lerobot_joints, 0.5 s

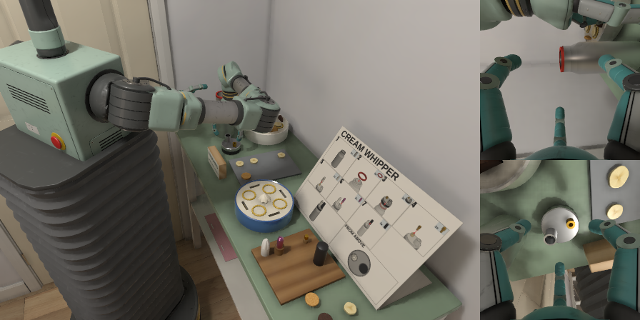R joints 67 32 -76 92 -146 113 14, 522 -168 88, -1 0 -100, -99 -11 1, 92, tips 0 -54 147, 47 27 147, -47 27 147. L joints 18 16 -50 124 -7 -58 87, 509 -33 203, 89 -45 -10, -30 -41 -86, 119, tips 0 68 147, 59 -34 147, -59 -34 147. Torso joints 469. Base. Camera -393 -762 813, 67 40 -62, 52 -85 1
{"right_j1.pos": 67.4, "right_j2.pos": 31.7, "right_j3.pos": -75.7, "right_j4.pos": 91.6, "right_j5.pos": -146.3, "right_j6.pos": 113.3, "right_j7.pos": 13.5, "right_grip.pos": 65, "right_thumb_x.pos": 0.0, "right_thumb_y.pos": -54.3, "right_thumb_z.pos": 146.9, "right_index_x.pos": 46.8, "right_index_y.pos": 26.7, "right_index_z.pos": 146.7, "right_middle_x.pos": -46.9, "right_middle_y.pos": 26.7, "right_middle_z.pos": 146.9, "left_j1.pos": 17.7, "left_j2.pos": 15.6, "left_j3.pos": -50.3, "left_j4.pos": 124.0, "left_j5.pos": -6.7, "left_j6.pos": -58.3, "left_j7.pos": 87.0, "left_grip.pos": 84, "left_thumb_x.pos": 0.0, "left_thumb_y.pos": 67.7, "left_thumb_z.pos": 146.7, "left_index_x.pos": 58.6, "left_index_y.pos": -33.9, "left_index_z.pos": 146.9, "left_middle_x.pos": -58.6, "left_middle_y.pos": -33.8, "left_middle_z.pos": 146.9, "t1.pos": 468.7, "forward.pos": 0.0, "left.pos": 0.0, "turn_left.pos": 0.0}

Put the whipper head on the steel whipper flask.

{"right_j1.pos": 65.2, "right_j2.pos": 31.5, "right_j3.pos": -76.5, "right_j4.pos": 89.9, "right_j5.pos": -146.5, "right_j6.pos": 109.7, "right_j7.pos": 14.3, "right_grip.pos": 65, "right_thumb_x.pos": 0.0, "right_thumb_y.pos": -54.3, "right_thumb_z.pos": 147.0, "right_index_x.pos": 47.1, "right_index_y.pos": 26.8, "right_index_z.pos": 146.7, "right_middle_x.pos": -47.2, "right_middle_y.pos": 26.8, "right_middle_z.pos": 146.9, "left_j1.pos": 17.8, "left_j2.pos": 15.6, "left_j3.pos": -50.3, "left_j4.pos": 123.9, "left_j5.pos": -6.6, "left_j6.pos": -58.3, "left_j7.pos": 87.0, "left_grip.pos": 84, "left_thumb_x.pos": 0.0, "left_thumb_y.pos": 67.8, "left_thumb_z.pos": 147.0, "left_index_x.pos": 58.4, "left_index_y.pos": -34.4, "left_index_z.pos": 146.7, "left_middle_x.pos": -58.4, "left_middle_y.pos": -34.4, "left_middle_z.pos": 146.7, "t1.pos": 468.3, "forward.pos": 0.1, "left.pos": 0.1, "turn_left.pos": 0.0}
